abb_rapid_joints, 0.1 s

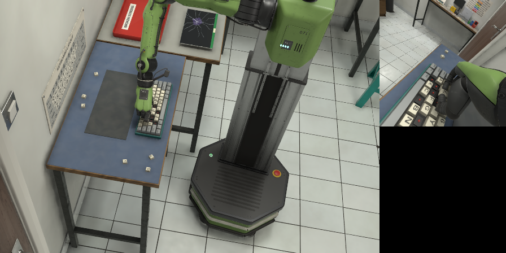R joints -58 71 93 5 64, 232 -464 31, -3 4 -100, 99 17 -3, 5, tips 18 32 107, 18 60 108, 7 45 63, -10 43 55. Torso joints 817. Base. Camera 1375 -138 1517, -61 -8 -79, -26 96 10
MoveAbsJ [-57.8,70.7,93.1,4.8,64.1], vmax, fine, tool0;
g_MoveTo 5.1;
Set_thumb [18.0,32.3,106.6];
Set_index [18.0,59.9,108.4];
Set_middle [6.7,44.8,62.6];
Set_ring [-9.9,43.1,55.5];
Set_torso [816.6];
Set_base [0.0,0.0,0.0];

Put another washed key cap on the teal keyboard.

MoveAbsJ [-56.9,69.1,92.2,5.8,62.6], vmax, fine, tool0;
g_MoveTo 0.0;
Set_thumb [18.1,35.8,104.3];
Set_index [19.1,54.1,105.7];
Set_middle [6.7,44.9,62.7];
Set_ring [-9.9,42.3,56.0];
